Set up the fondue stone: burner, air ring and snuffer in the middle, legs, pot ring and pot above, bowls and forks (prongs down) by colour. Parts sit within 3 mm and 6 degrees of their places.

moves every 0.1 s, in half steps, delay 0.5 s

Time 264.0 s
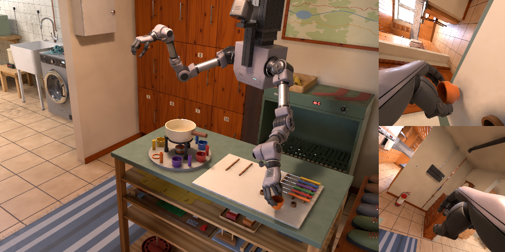C525 R425616754461589476432455443030t515525625i522569625m505570625r489540566l473538559e495655792 L602720539544582463565500576050t515487624i523422625m505422625r488459558l473462553e635681646

hold
hold
hold
hold
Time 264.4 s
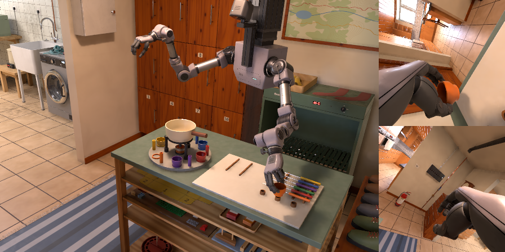C525 R425616754461589476432455443030t515525625i522569625m505570625r489540566l473538559e495655792 L602705539544582463565500576050t515487624i523422625m505422625r488458556l472461552e637678643

hold
B502495500
B505486500
B509476500
B512466500
B515458501
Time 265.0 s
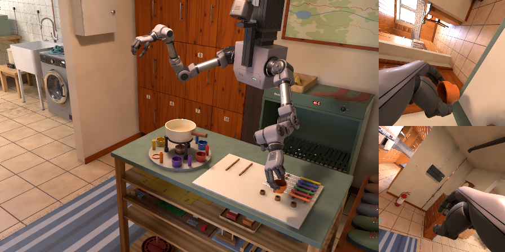C525 R425616754461589476432455443030t515525625i522569625m505570625r489540566l473538559e495655792 L602703539544582463565500576050t515487625i523422625m505422625r488457555l472460551e637678643

B518451501
B520445500
B521441500
L500500500 B522437501
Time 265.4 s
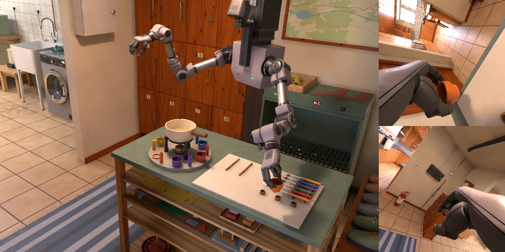C525 R418616758461589476432455443030t515525625i522569625m505570625r489540566l473538559e487655798 L596703543544582463565500576050t515487625i523422625m505422625r488457555l472460551e628678649

B522438501
B523437501
B522440500
B520444500
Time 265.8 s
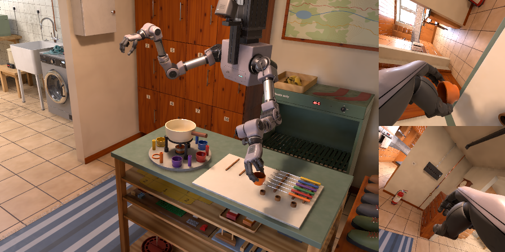C525 R399616772461589476432455443030t515525625i522569625m505570625r489540566l473538559e467655813 L577703557544582463565500576050t515487625i523422625m505422625r488457555l472460551e608678663

B518450500
B515458501
B513465501
B509474500
